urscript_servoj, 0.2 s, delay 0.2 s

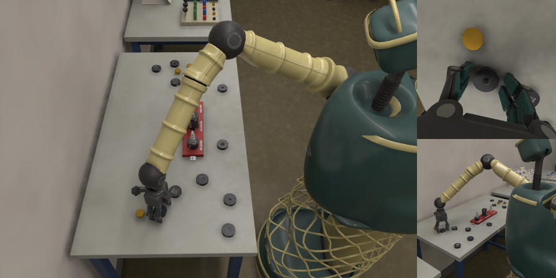R joints 122 -7 41 87 -42 -49 75, 730 189 18, 0 1 -100, -27 -96 -1, 66. Torso joints 613. Base. Camera 509 769 1153, 5 -64 -77, -100 -8 1
servoj([2.1208, -0.1288, 0.7125, 1.5123, -0.7257, -0.8472, 1.3158])
rq_move(104)
set_torso([0.613])
set_base([0.000, 0.000, 0.0000])

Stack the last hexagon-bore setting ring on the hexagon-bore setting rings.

servoj([2.1212, -0.1277, 0.7128, 1.5120, -0.7247, -0.8471, 1.3141])
rq_move(168)
set_base([0.000, 0.000, -0.0001])
